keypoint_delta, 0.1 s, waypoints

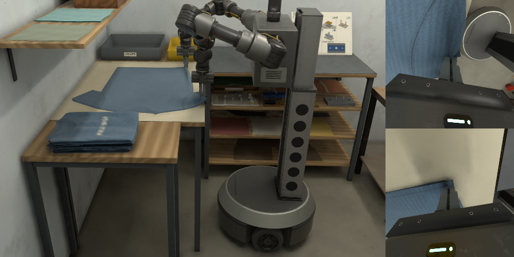R -40 777 2399, 1 100 0, 100 -1 -2, 3. L 50 769 1902, 0 100 0, 100 0 -2, 3. Base. Camera 803, 0 45 89, 100 0 0

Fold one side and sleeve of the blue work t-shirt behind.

R540490500505500500495500500 L540485500496500500504500500
